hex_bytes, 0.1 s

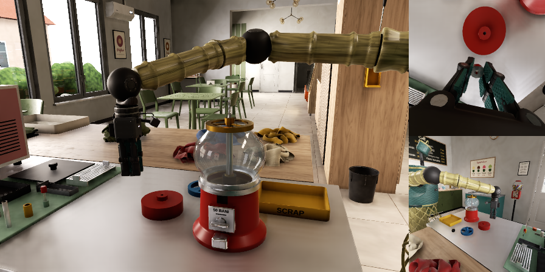R -207 281 793, 1 100 0, -1 0 -100, 23. Base. Camera 415, 0 24 97, 100 2 0

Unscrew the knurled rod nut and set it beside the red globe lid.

76B7C68FE8017E488FE4A800800800
